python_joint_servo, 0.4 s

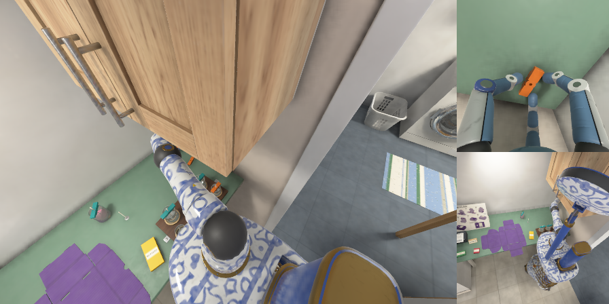R joints 9 92 -70 37 81 72 -40, 672 -285 799, 14 0 -99, 99 -11 14, 39, tips 0 -28 147, 24 14 147, -24 14 146. Torso joints 574. Base. Head -54 50. Camera -14 89 1594, 38 -52 -77, -81 -59 0
arm.servo_j([0.164, 1.600, -1.224, 0.637, 1.409, 1.249, -0.699])
arm.gripper.move(0.039)
arm.move_thumb(0.000, -0.028, 0.147)
arm.move_index(0.024, 0.014, 0.147)
arm.move_middle(-0.024, 0.014, 0.146)
torso.move(0.574)
base.move(0.000, 0.000, 0.000)
head.move(-0.942, 0.872)

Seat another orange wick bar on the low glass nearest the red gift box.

arm.servo_j([0.163, 1.599, -1.224, 0.640, 1.409, 1.248, -0.700])
arm.gripper.move(0.028)
arm.move_thumb(0.000, -0.022, 0.147)
arm.move_index(0.020, 0.012, 0.147)
arm.move_middle(-0.020, 0.012, 0.146)
